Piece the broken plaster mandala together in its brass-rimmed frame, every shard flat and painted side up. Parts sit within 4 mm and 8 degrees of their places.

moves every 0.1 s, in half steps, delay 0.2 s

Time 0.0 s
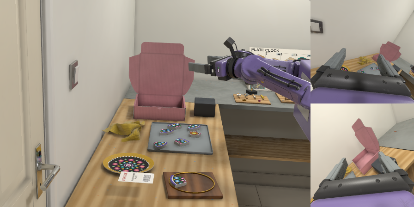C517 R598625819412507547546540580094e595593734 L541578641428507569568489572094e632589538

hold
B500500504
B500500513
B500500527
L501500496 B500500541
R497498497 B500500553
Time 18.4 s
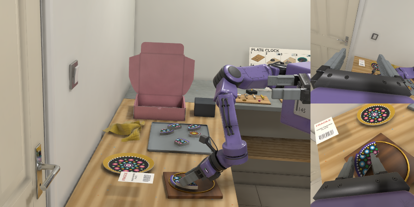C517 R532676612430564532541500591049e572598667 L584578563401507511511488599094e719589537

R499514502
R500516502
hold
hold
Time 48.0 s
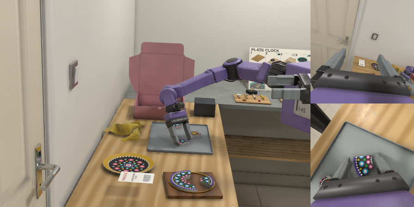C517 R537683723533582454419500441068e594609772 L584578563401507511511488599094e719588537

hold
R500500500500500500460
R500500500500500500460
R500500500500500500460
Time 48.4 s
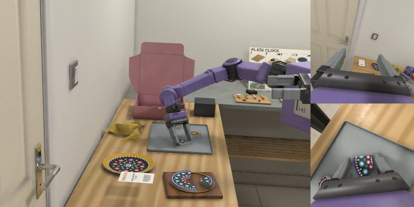C517 R537683723533582454419500442066e594609771 L584578563401507511511488599094e719588537

R500500500500500500490
R500496500500500500490
R500486500500500500490
R500476500
R500468500
R502470500
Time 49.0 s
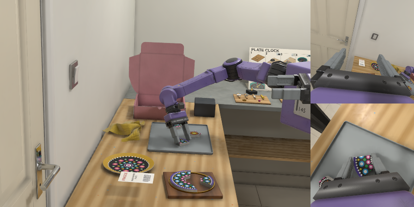C517 R537683723533582454419500442054e594609772 L584578563401507511511488599094e719588537

hold
hold
R500498500
hold
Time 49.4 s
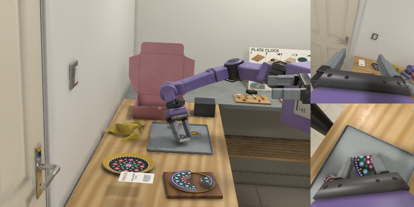C517 R538678723533582454419500442054e596609772 L584578563401507511511488599094e719588537

hold
R500498500
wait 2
R499488486500508500500
R499478469500518500500
R498472443500528500500
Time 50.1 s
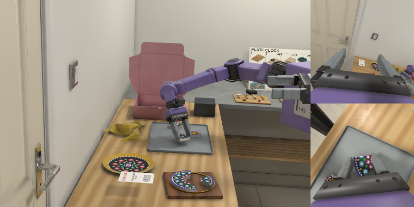C517 R537677723533582454419500442054e596609772 L584578563401507511511488599094e719588537

R501472421498536500500
R501476403498542500500
R501480395498548500500
R502482388500550500500e502500501
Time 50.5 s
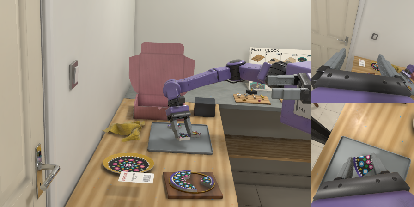C517 R537673713526582449411500455054e598611773 L584578563401507511511488599094e719588537

R501486386498550500500e496496499
R503488386498550500500e486494493
R503490386498550500500
R503490386498550500500
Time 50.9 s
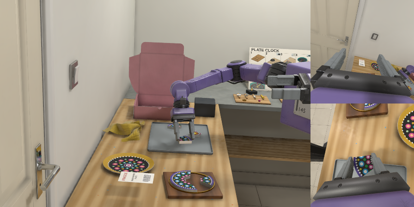C517 R537671695511582444402500481054e599611774 L584578563401507511511488599094e719589537

R505494386500548500500
R505494386500548500500
R505496386499548502500
R506496387499550502500
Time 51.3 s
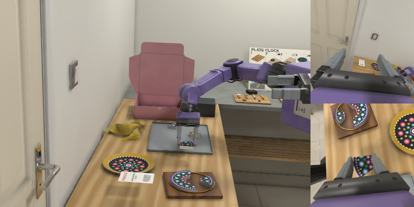C517 R538670677495583444400501510054e594609771 L584578563401507511511489599094e719589537

R508498387499550502500
R509500387498550500500
R510502388498548500500
R510504388500548500500
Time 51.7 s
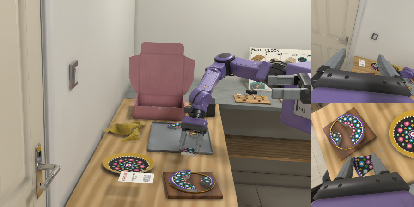C517 R538669658479582448407500537054e583602763 L584578563401507511510489599094e719589537

R510504388500548500500
R510504388500550500500e430478356
R510506388499550502500
R510510390499550502500
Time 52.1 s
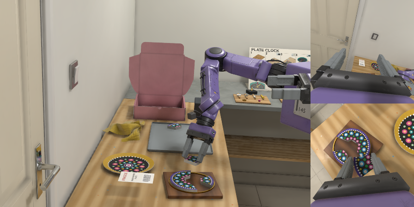C517 R540670640466583455421500561054e568593745 L584578563401507511510488599094e719589537

R511512394499548502500
R513514402500544500500
R512518415500540500500
R511522436500532500500
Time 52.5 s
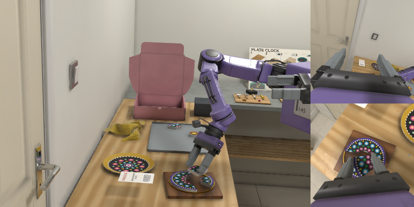C517 R541672622454582466441500581054e560592720 L584578563401507511510488599094e719589537

R508524455498526500500
R504516474498516500500
R502510489
hold
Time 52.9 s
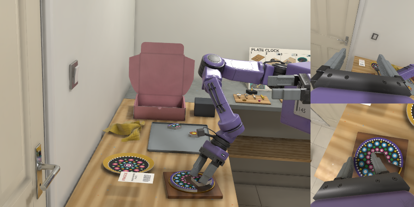C517 R543675611449582475457500590054e559594701 L584578562401507511510488599094e719589537

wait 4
R500502500
R500504502
R500508502
R500510502
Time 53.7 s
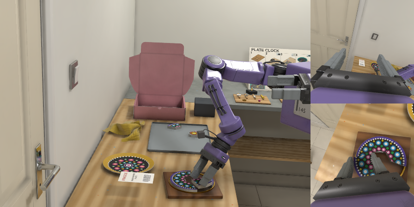C517 R543676611448582476459501591054e559595698 L584578563401507511511488599094e719589537

R499512502
R499512502
R499514502
R499516502
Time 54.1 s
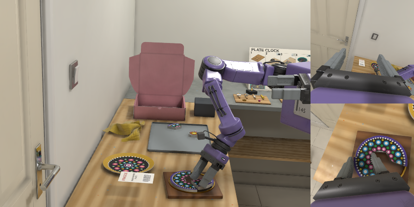C517 R543678611448582476459500591054e559596698 L584578563401507511511488599094e719589537

hold
R500506500
hold
hold
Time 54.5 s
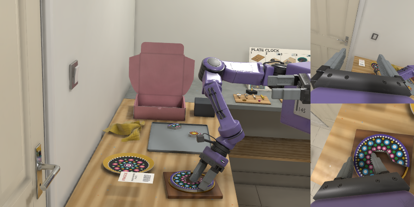C517 R543680611448582476459500591054e559597698 L584578563401507511511488599094e719589537

hold
R500500500500500500510
R500500500500500500507
hold
hold
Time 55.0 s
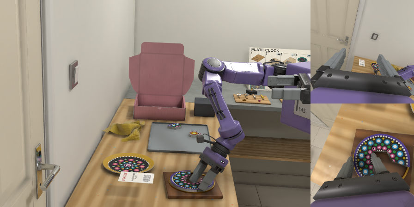C517 R543680611448582476459501591058e559597698 L584578563401507511511488599094e719589537

R500492500
R500478500
R497464511
R489460530500498500500
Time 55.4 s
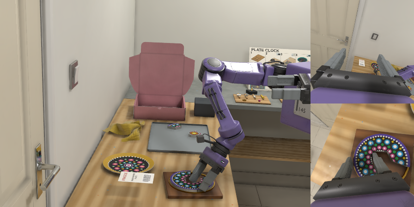C517 R543680611448582476459500591061e559597698 L584578563401507511511488599094e719589537

R479466559
R468472588500496500500
R463478612500494500500
R459482627500494500500
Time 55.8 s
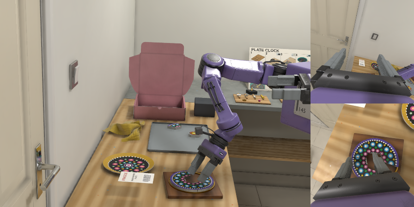C517 R541674617448582476458501591061e559594703 L584578562401507511511488599094e719589537

R461486635500492500500
R460490639502494500500
R462490641502494500500
R465492642502494500500
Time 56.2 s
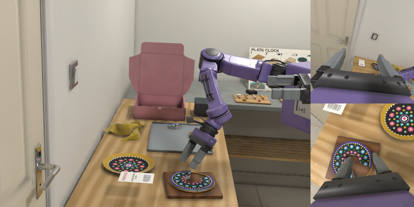C517 R534671637449582473454501589061e561592725 L584578563401507512511488599094e719589537

R469494641500494500500
R473496642500494500500
R475496642500494502500
R477498643500494502500
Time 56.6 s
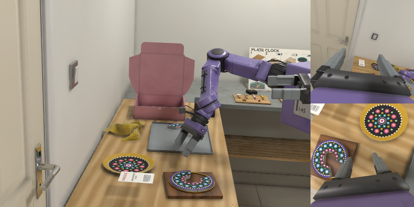C517 R528669661451582472451500587061e572595751 L584578563401507512511488599094e719589537

R479498643500494500500
R482500644500494500500e632572571
R484500646500494500500
R486502647502494500500
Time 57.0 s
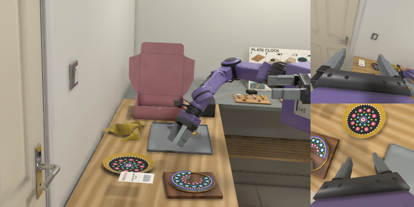C517 R525669684451582470448501585061e592608770 L584578563401507512511488599094e719589537

R491502648502494501500
R493502648502492501500
R497504647
R499504646500492500500
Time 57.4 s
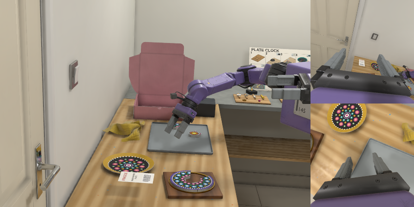C517 R523669709453582468444500583061e612617778 L584578563401507511511488599094e719589537

R502506646
R505506647500492500500
R509508646
R511510646502492500500
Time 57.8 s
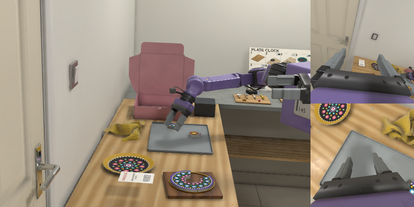C517 R523670733454582466441500581061e626620779 L584578563401507511511488599094e719589537

R514512641502494500500
R516514634502492501500
R517516621500494502500
R515518605500494500500
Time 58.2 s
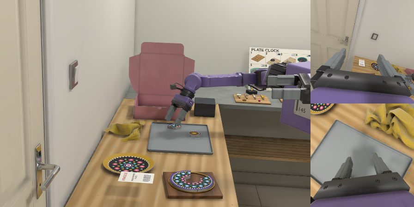C517 R525672757455582464438500579061e632620779 L584578563401507511511488599094e719589537

R513520585500496500500
R510522566
R508520541
R505514521
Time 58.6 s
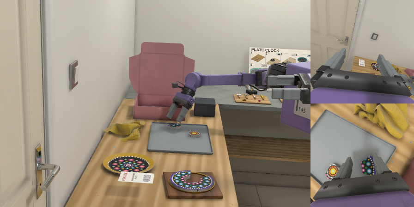C517 R527675774456582463435500576061e633620779 L584578563401507511511489599094e719589537

R502506508
hold
hold
hold
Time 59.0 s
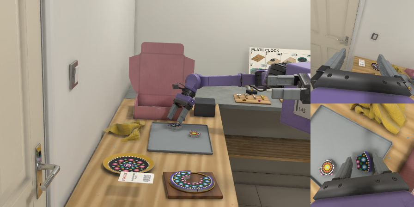C517 R528677778456582463435500576061e633621779 L584578563401507511511488599094e719589537

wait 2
R502514500500498500500
R502528501
R500536502
R500534502
R500522500
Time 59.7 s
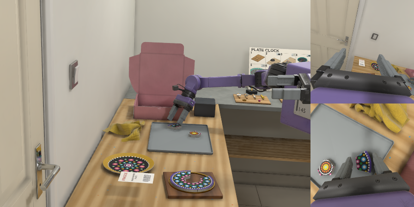C517 R528679778456582462435500576061e633622779 L584578563401507511511488599094e719589537

hold
hold
R500500500
R500500500502500500460
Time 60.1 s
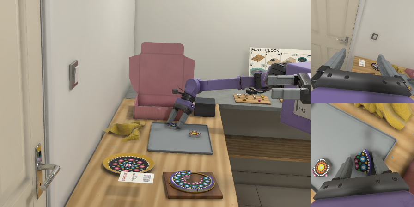C517 R528683778456582462435500576061e632623779 L584578563401507511511488599094e719589537

R500500500502500500460
R500500500500500500460
R500500500500500500490
R500496500500500500490
R500488500500500500490
R500476500
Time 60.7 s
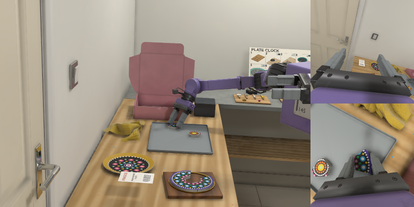C517 R528683778456582463435500576048e632623779 L584578563401507511511488599094e719589537

R500468500
R500468500
hold
hold
